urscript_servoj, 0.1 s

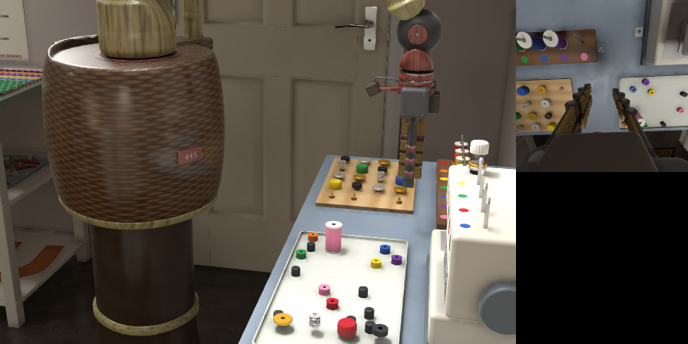R joints -31 31 39 81 0 28 -3, 525 303 133, 0 0 -100, 56 -83 0, 44. Torso joints 363. Base. Camera 1300 -800 608, -70 63 -34, 67 74 -1
servoj([-0.5473, 0.5496, 0.6870, 1.4150, 0.0011, 0.4819, -0.0527])
rq_move(169)
set_torso([0.363])
set_base([0.000, 0.000, 0.0000])

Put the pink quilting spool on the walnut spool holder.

servoj([-0.4737, 0.4958, 0.7348, 1.4960, -0.0107, 0.4125, -0.1152])
set_base([0.000, 0.000, 0.0001])
